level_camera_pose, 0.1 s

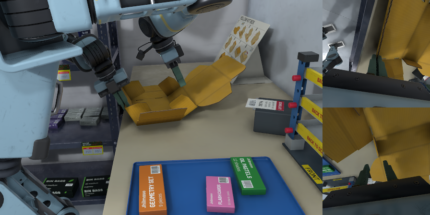R 51 304 924, 38 92 6, -13 0 99, 40. L -142 391 932, 39 92 6, 91 -39 15, 3. Base. Camera 454, -2 40 92, 100 5 0
R513576481538592506487500599040 L464598483539592506591461515003 B500500500

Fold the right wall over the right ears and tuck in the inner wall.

R515582483533594506484500599040 L464600483536593507592464514000
